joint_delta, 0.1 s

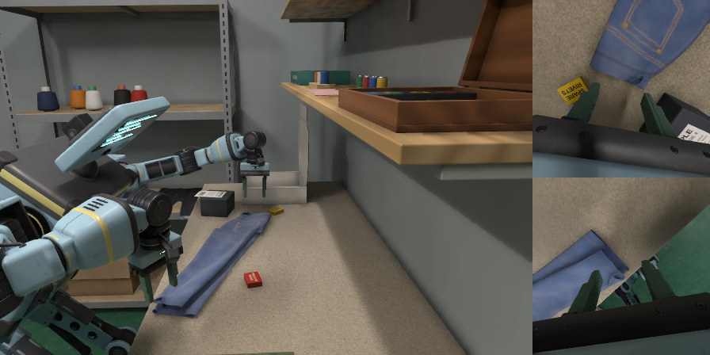R joints 144 58 -93 121 -72 90 -85, 443 -235 85, -1 12 -99, -53 -85 -10, 58. L joints 125 56 -68 76 92 -108 -60, 579 425 97, -1 -13 -99, -99 -15 3, 60. Torso joints 255. Base. Camera 756 -986 561, -9 96 -27, 100 9 -1

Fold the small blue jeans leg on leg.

R493488499498492498484500 L499500495507498506595497
